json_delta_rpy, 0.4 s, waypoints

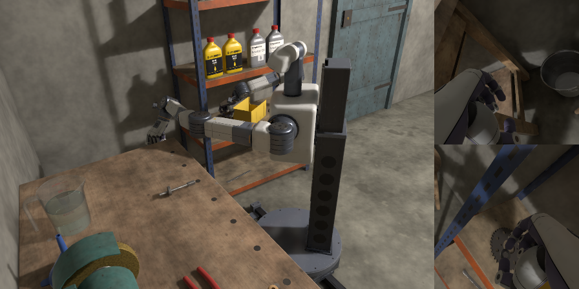R 475 -443 192, 5 -6 -100, 94 -34 7, 7, tips 18 31 107, 19 61 108, 6 44 64, -10 42 57, -22 41 52. L 702 33 234, 0 0 -100, -42 -91 0, 17, tips 17 -24 106, 17 -69 108, 6 -43 74, -10 -40 66, -22 -39 60. Base. Camera -57 1267 1015, 29 -82 -49, -95 -29 -7

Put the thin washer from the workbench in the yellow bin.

{"right": {"position": {"x": -46.0, "y": -158.8, "z": -14.4}, "rotation": {"roll": -2.7, "pitch": -6.5, "yaw": -27.6}, "grip": 0.00, "thumb": {"thumb_x": -0.5, "thumb_y": 2.4, "thumb_z": -1.6}, "index": {"index_x": 0.8, "index_y": -5.3, "index_z": -2.4}, "middle": {"middle_x": 0.0, "middle_y": 0.1, "middle_z": 0.0}, "ring": {"ring_x": -0.2, "ring_y": 0.2, "ring_z": -0.3}, "little": {"little_x": 0.7, "little_y": -0.9, "little_z": 0.7}}, "left": {"position": {"x": 0.1, "y": 0.1, "z": -0.3}, "thumb": {"thumb_x": 0.0, "thumb_y": 0.1, "thumb_z": 0.0}, "middle": {"middle_x": 0.0, "middle_y": 0.0, "middle_z": -0.7}, "ring": {"ring_x": -0.1, "ring_y": 0.4, "ring_z": -0.4}, "little": {"little_x": 0.4, "little_y": 0.4, "little_z": -0.2}}}
